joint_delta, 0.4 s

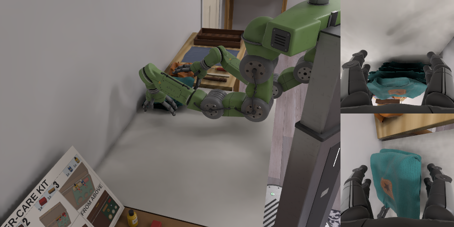R joints -27 18 18 83 158 86 -33, 647 113 86, 61 38 -70, -56 -42 -72, 126, tips 18 -74 146, 18 74 146, -18 74 146, -18 -74 147. L joints 29 -4 69 47 71 -135 -113, 533 348 59, 22 -27 -94, 78 62 0, 126, tips 18 74 146, 18 -74 146, -18 -74 146, -18 74 146. Torso joints 620. Base. Camera -579 984 916, 70 -43 -57, -56 -83 -5

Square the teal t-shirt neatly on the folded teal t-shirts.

R498511495487502492504500t500500500i500500500m500500500r500500500 Li500500500m500500500r500500500 B500500500
